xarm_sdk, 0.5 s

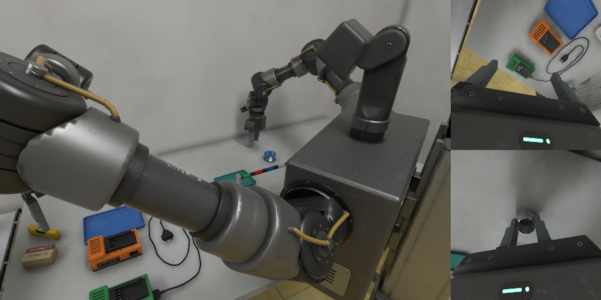R 574 -429 32, 5 1 -100, 1 -100 -1, 32. L 487 402 249, 0 -1 -100, 0 -100 1, 110. Base. Camera -36 553 636, 54 -68 -49, -79 -62 -1
right.set_servo_cartesian([574.4, -428.8, 31.7, -179.6, -2.8, 0.7])
right.set_gripper_position(249)
left.set_servo_cartesian([487.0, 402.4, 248.5, 179.6, 0.0, -0.2])
left.set_gripper_position(850)
base.move(0.0, 0.0, 0.0)

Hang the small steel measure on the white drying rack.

right.set_servo_cartesian([568.9, -403.5, 73.9, -170.4, -9.7, 6.8])
right.set_gripper_position(10)
left.set_servo_cartesian([484.3, 354.9, 248.5, 164.8, -4.7, -4.1])
base.move(0.1, 0.0, 0.0)
